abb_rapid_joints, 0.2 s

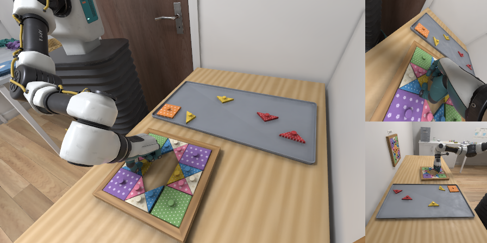R joints 29 52 64 83 -93 -84, 434 -520 26, 0 0 -100, 40 92 0, 10, tips 18 29 106, 18 65 108, 6 43 74, -10 41 65, -22 40 58. Torso joints 291. Base. Camera 639 -799 440, -20 73 -65, 98 17 -11
MoveAbsJ [28.6,52.2,63.9,83.5,-93.5,-83.7], vmax, fine, tool0;
g_MoveTo 10.5;
Set_thumb [17.7,28.6,106.0];
Set_index [17.9,64.9,108.0];
Set_middle [6.0,43.2,73.6];
Set_ring [-9.9,40.5,65.4];
Set_little [-21.7,40.0,58.5];
Set_torso [290.5];
Set_base [0.0,0.0,0.0];

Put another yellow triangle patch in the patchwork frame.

MoveAbsJ [27.4,54.2,69.2,85.9,-93.2,-77.9], vmax, fine, tool0;
g_MoveTo 10.9;
Set_thumb [17.7,28.4,106.1];
Set_index [17.9,64.8,107.9];
Set_middle [6.0,43.4,73.2];
Set_ring [-9.9,40.6,65.3];
Set_little [-21.6,39.6,58.8];
Set_base [-0.2,0.0,0.0];
